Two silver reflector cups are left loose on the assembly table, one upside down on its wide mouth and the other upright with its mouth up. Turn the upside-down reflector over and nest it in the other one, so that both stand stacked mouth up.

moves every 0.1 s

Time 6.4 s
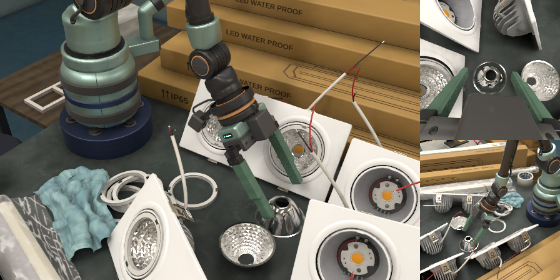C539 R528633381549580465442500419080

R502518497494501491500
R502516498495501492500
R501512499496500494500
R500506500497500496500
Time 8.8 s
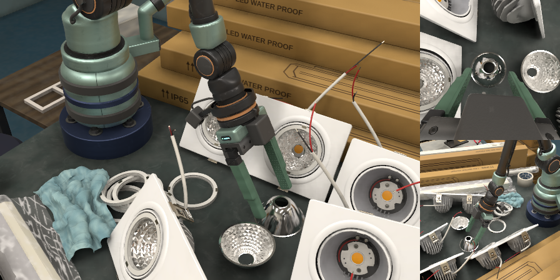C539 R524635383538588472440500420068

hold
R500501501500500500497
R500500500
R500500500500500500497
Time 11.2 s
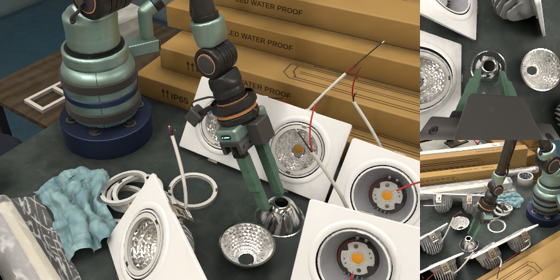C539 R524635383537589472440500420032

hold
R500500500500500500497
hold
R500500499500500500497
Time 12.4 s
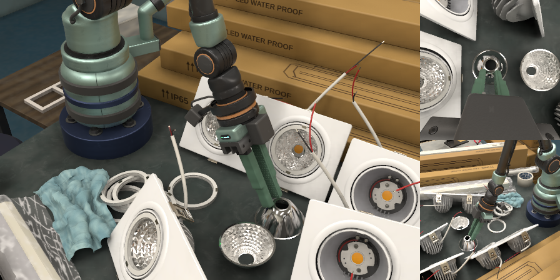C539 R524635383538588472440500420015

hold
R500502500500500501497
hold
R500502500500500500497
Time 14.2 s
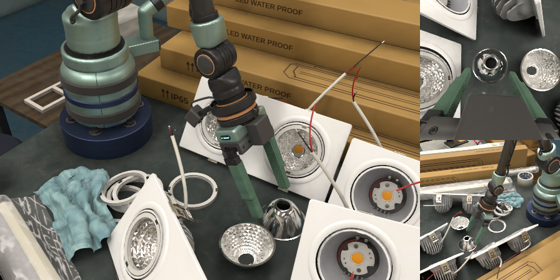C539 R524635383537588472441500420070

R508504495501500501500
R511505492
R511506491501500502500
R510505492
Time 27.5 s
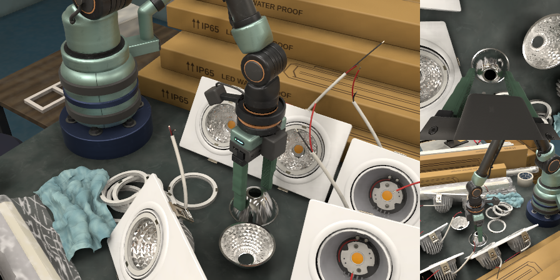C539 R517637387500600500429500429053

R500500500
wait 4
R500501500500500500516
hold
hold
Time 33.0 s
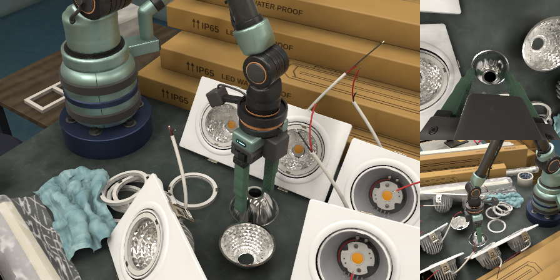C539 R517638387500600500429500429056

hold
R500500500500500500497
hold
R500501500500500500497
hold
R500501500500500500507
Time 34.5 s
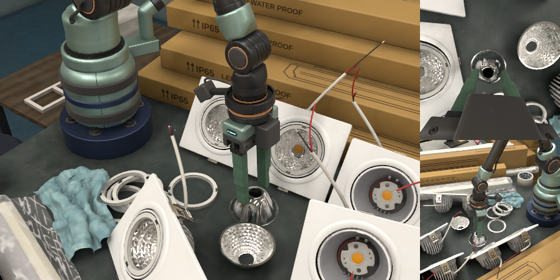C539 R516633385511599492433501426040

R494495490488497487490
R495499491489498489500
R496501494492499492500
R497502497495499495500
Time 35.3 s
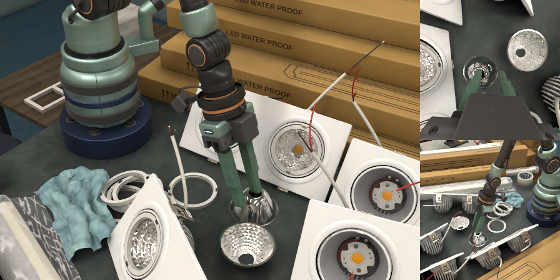C539 R514633382526594478435500424030

hold
R500501500
R500502500
R500502500
R500502500
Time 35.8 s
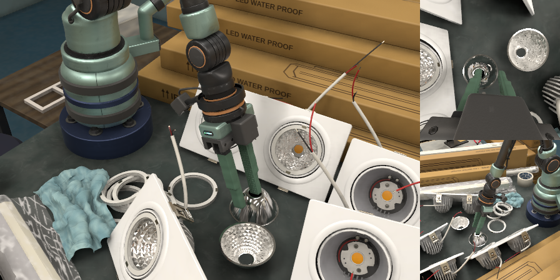C539 R514634382526594478435500424030

hold
R500501500
R500502500
hold
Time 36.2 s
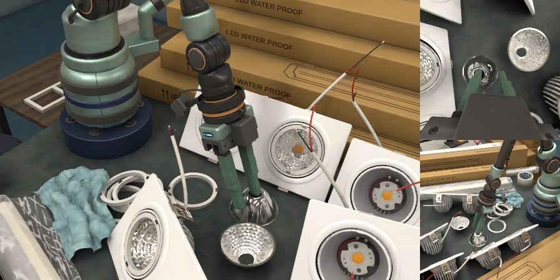C539 R514635382526594478435500424030

R500501500
hold
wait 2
R499500500502500502500
R499501500504500504500
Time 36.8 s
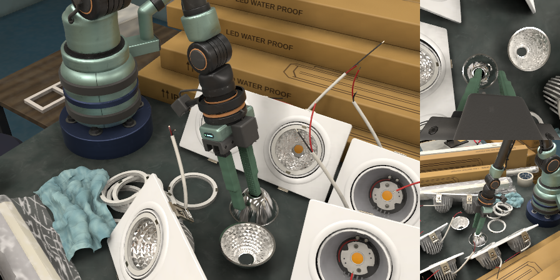C539 R514635382524595479435500424030

R500501500504500505500
R500501500505500505500
R500500500500500499500
hold
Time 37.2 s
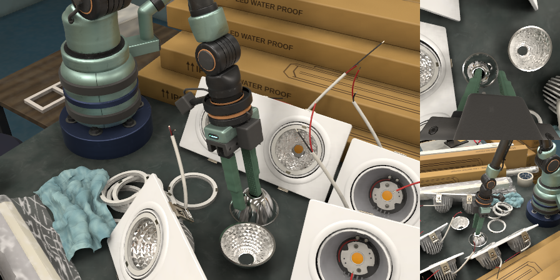C539 R514635382522596482435500424030

hold
R500500500500500500500
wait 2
R499500500
R498500501
R497500502
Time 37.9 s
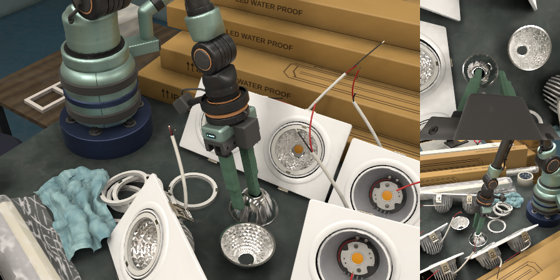C539 R514635383522596481435500424030

R498500502
R499500501
hold
hold
R500500500502500503500
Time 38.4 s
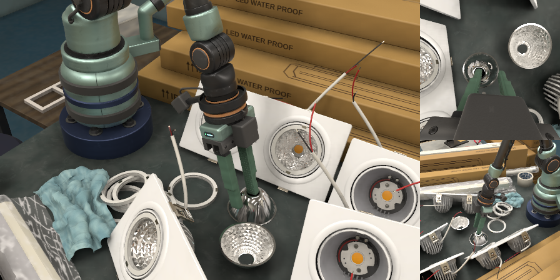C539 R513635383522596481435500424030

R499500500505499506500
R499500500506499507500
R500500500506500507500
R500500500506500507500
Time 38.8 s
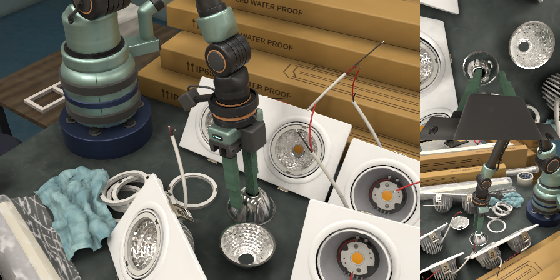C539 R513635383512599490435500424030

R500500501506500507500
R500500501506500507500
R500500500505500506500
hold
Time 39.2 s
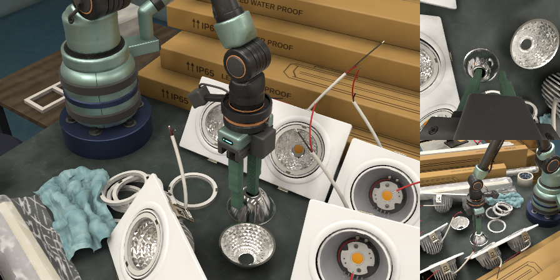C539 R513635383503600498435500424030

hold
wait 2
R500501500
hold
R500502500
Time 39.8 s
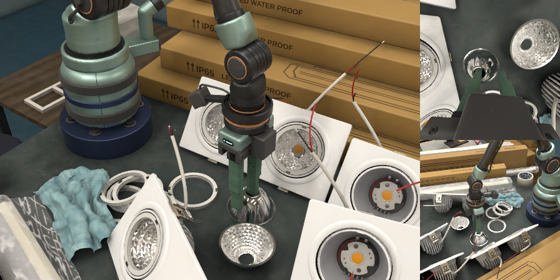C539 R513635383503600498435500424030

hold
R500501500
R500501500
hold
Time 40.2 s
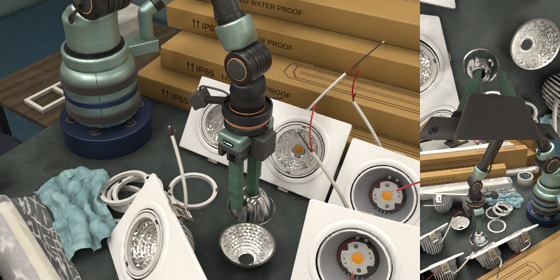C539 R513636383503600498435500424030

R500501500
R500501500
R500501500
R500501500
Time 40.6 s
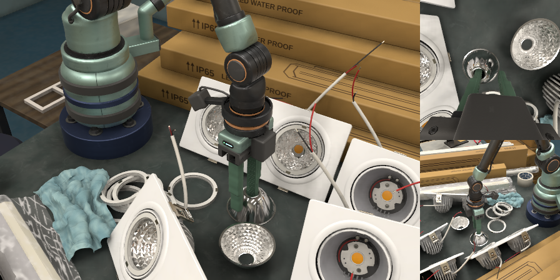C539 R513636383503600498435500424030

hold
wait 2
R500501500
R500503500
R500503500
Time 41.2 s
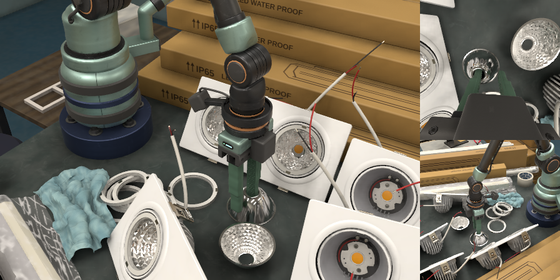C539 R513637383503600498435500424030

R500503500
hold
hold
hold
R500500500500500500497
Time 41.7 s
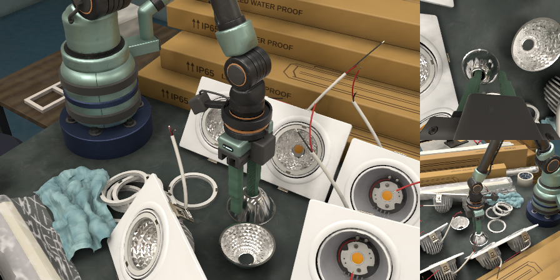C539 R513637383503600497435500424030

R500500500500500500496
hold
hold
R500500500500500500497
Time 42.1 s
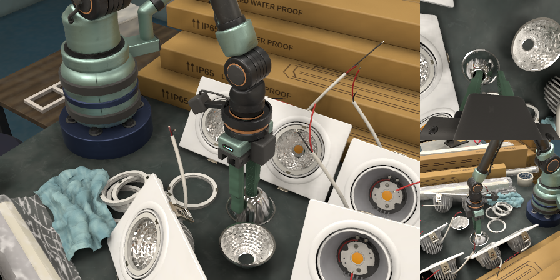C539 R513637383503600497435500424023

hold
R500500500500500500497
hold
R500500500500500500497
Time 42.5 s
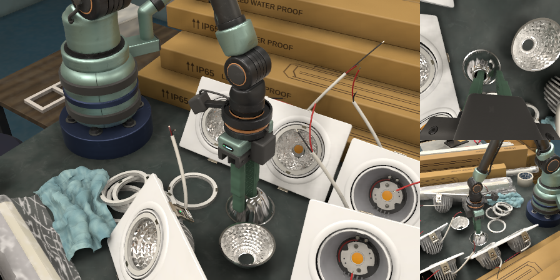C539 R513637383503600497435500424020

hold
hold
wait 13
R499498501
R499495501
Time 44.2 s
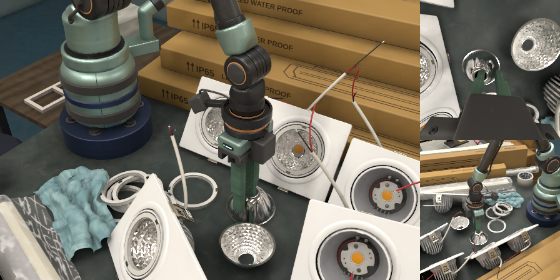C539 R513637383503600497435500424018

R498492502501500501497
R496490504501500502496
R496491504
R497495502501500501500
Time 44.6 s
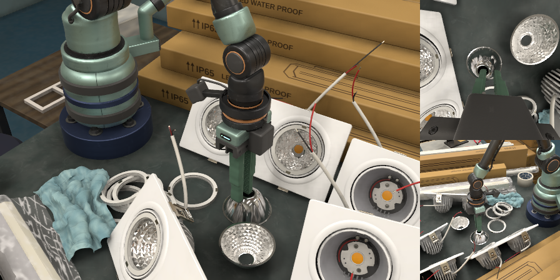C539 R512633385502600499435500424013

R499499500500500500497
R500500500500500500500
R500500500500500500497
hold
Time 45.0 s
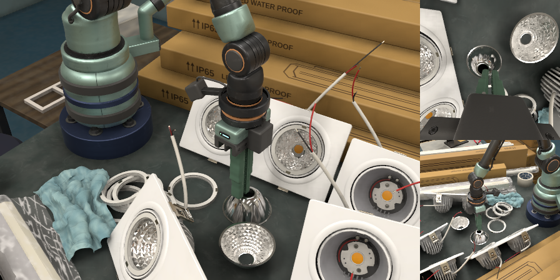C539 R511633385501600499435500424005

R500500500500500500517
R505500504496498496500
R511500509492495490527
R515500513489494486500
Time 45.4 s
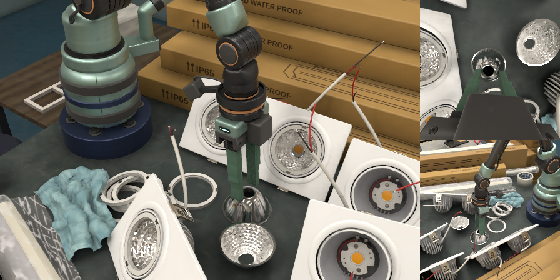C539 R514633387511599492439500421032

R516501514489494485500
R512501511492495489500
hold
hold
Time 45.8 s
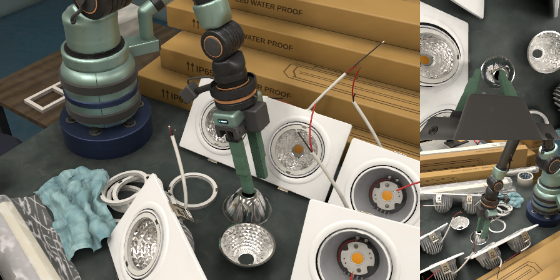C539 R518633390524596483443500418032

R501500501500500500500
hold
hold
R500501501
R500503501
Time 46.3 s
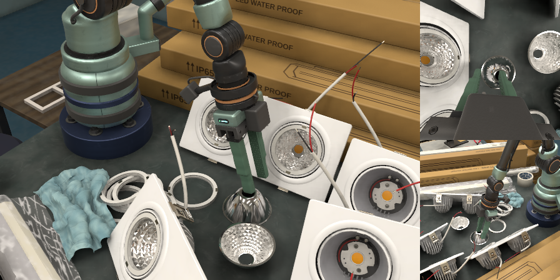C539 R518633391524596484443500418032

R499504501
R499503501
R498502501
R498501501
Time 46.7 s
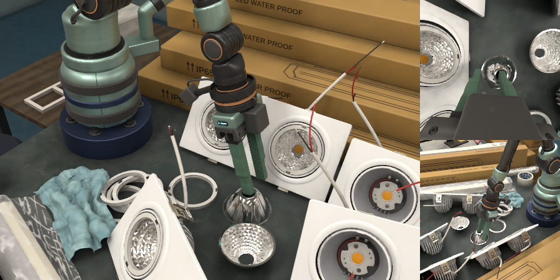C539 R518634391524596484443500418032

R498501501501500501500
R499500501502500502500
R499500501503500505500
R499500501504500507500
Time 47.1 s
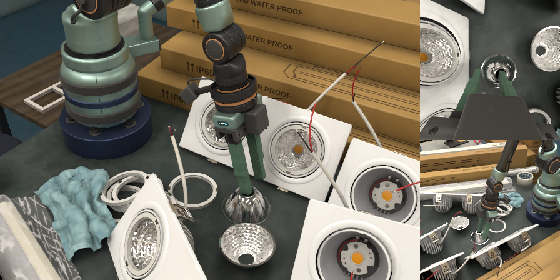C539 R517635391521597485443500418032

R499500501505500508500
R499501501506500508500
R499501501506500509500
R499500500506500509500
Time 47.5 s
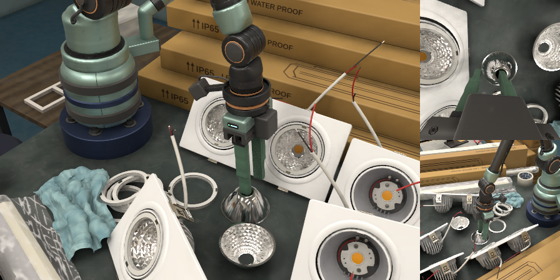C539 R517635392509599494443500418032

R500500500504500506500
R500501500502500503500
R500502500
R500502500
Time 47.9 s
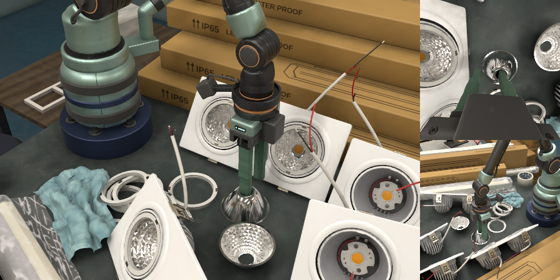C539 R517635392502600498443500418032

R500503500
R500504500
R500505500
R500505500
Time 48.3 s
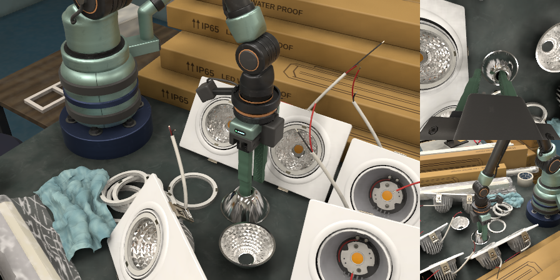C539 R517637392503600498443500418032

R500505500
R500505500
R500504500
hold
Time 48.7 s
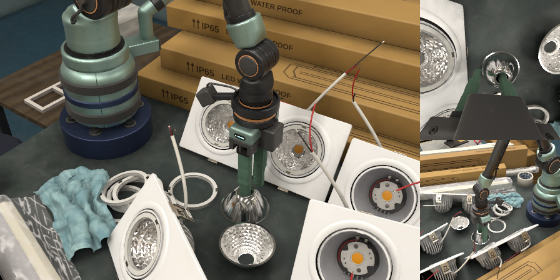C539 R517639392503600498443500418032

hold
R500500500500500500497
R500500500500500500496
hold
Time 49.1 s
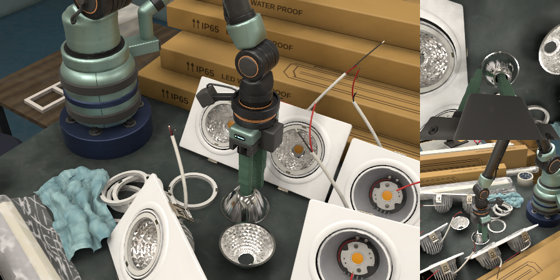C539 R517639392503600498443500418028

R500500500500500500497
hold
R500500500500500500497
hold
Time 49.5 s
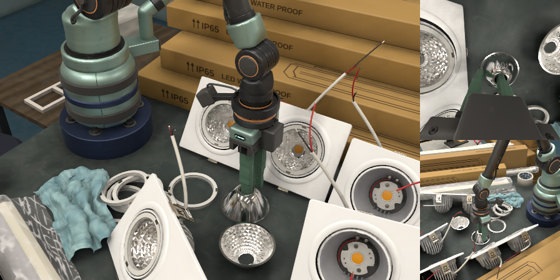C539 R517639392503600498443500418024

hold
R500501500
hold
R500501500500500500497
R500501500500500500496
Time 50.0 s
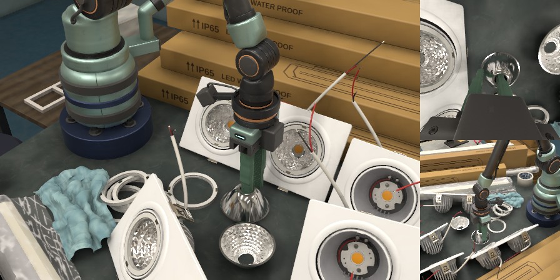C539 R517639392503600498443500418022

R500501500500500500508
hold
hold
R499500500
hold
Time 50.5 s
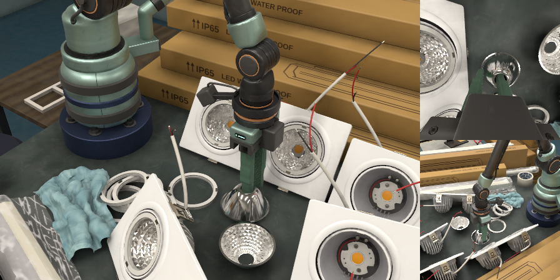C539 R517638392503600498443500418022

R500500500
R500500500
R500499500500500500508
R500498499
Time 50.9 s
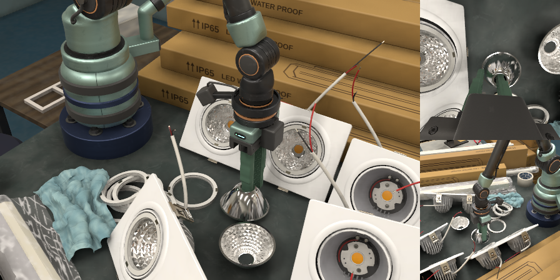C539 R517638392503600498443500418021

hold
R500499500500500500497
R500499500
R500499500500500500497
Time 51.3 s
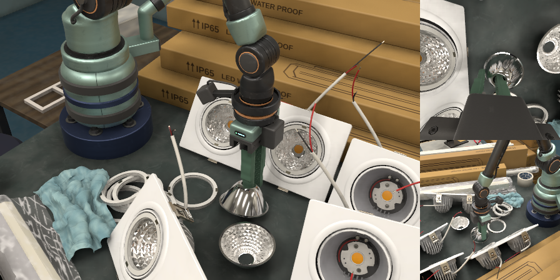C539 R517637392503600498443500418017

R500499500
R500499500500500500497
hold
R500500500500500500497
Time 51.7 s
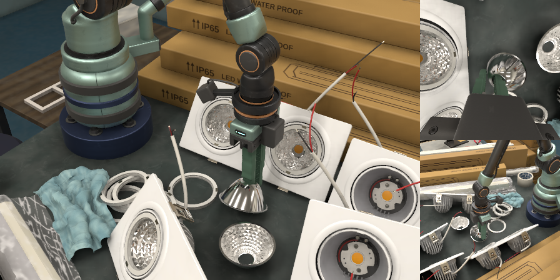C539 R517637392503600498443500418013

hold
hold
hold
R500500500500500500508
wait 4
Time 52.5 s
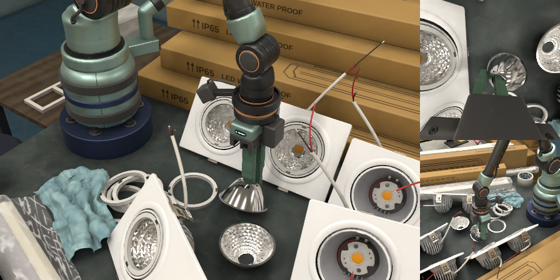C539 R517637392503600498443500418012

hold
R499500500500500500508
R499499500
R500497500
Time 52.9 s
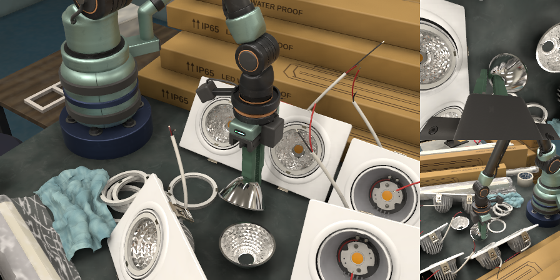C539 R517637392503600498443500418010

R500496500500500500508
hold
R500499500500500500508
hold
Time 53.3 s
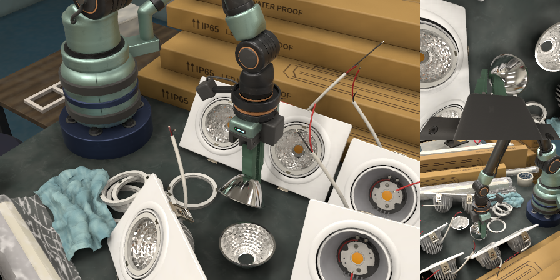C539 R517636392503600498443500418008

hold
R500500500500500500508
hold
hold
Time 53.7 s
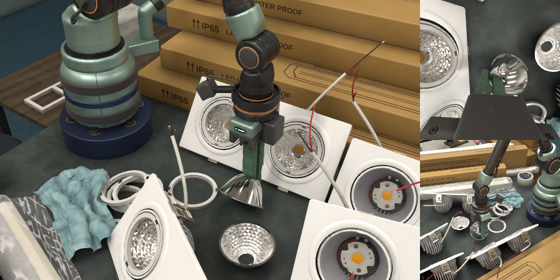C539 R517636392503600498443500418007

R498496501500500501500
R495492503501500502500
R491489506503500504500
R488487510504501506500
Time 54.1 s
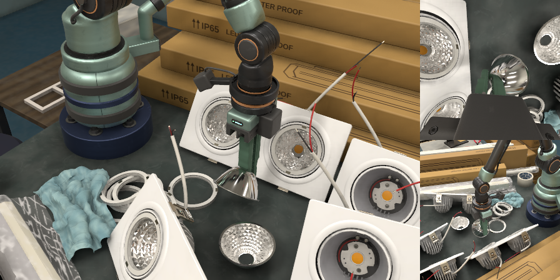C539 R514632394499600501443500418007

R483487513506501508500
R479488516507502511508
R476490518508502512500
R475492519508503513500
